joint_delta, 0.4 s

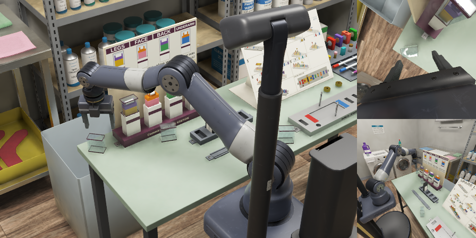R joints -26 59 41 -8 77 66, 645 254 125, 11 -9 -99, -62 -79 1, 80. Torso joints 510. Base. Camera -764 875 1245, 67 -45 -59, -57 -82 -2

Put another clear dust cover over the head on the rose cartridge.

R493573419480511598500 B500500500
